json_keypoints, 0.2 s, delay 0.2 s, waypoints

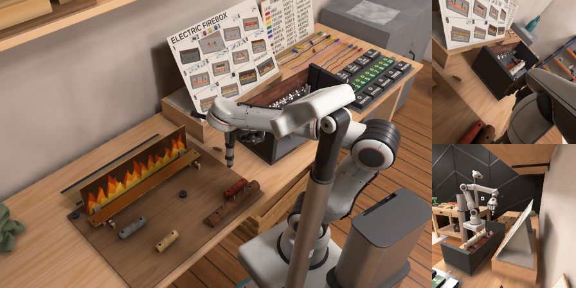R 391 29 205, -3 -4 -100, 43 -90 2, 86, tips 21 -7 176, 21 139 178, 8 62 105, -14 57 93, -31 55 84. Base. Camera -438 666 1199, 61 -40 -68, -54 -84 0
{"arm": {"points": [394.2, 33.5, 325.2, 367.8, 76.8, 204.2, 413.8, -18.8, 206.5], "thumb": [21.3, -6.7, 176.2], "index": [21.4, 139.5, 178.3], "middle": [8.4, 61.9, 105.4], "ring": [-14.2, 57.0, 93.4], "little": [-30.6, 55.4, 84.1]}, "base": [0.0, 0.0, 0.000]}

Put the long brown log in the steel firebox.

{"arm": {"points": [346.0, 93.9, 278.3, 316.9, 141.3, 159.4, 351.0, 40.7, 158.4], "thumb": [21.3, -6.6, 176.2], "middle": [8.4, 61.9, 105.3], "ring": [-14.3, 56.9, 93.5], "little": [-29.9, 55.5, 84.0]}}
